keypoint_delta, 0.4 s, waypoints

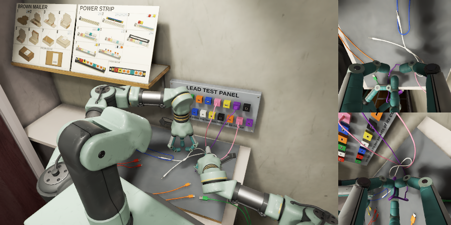R 116 684 669, 4 45 89, -1 89 -45, 2, tips 0 -8 132, 8 4 132, -9 6 134. L 21 671 711, 1 100 -7, -2 7 100, 23, tips 0 20 133, 17 -10 133, -17 -9 133. Base. Camera 799, -3 56 83, 100 6 0

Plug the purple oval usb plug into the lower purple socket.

R547503502544440509544436522t500510492i485492486m517490485 L397487494498497512498503521t500500500i500500500m501500500 B500500500
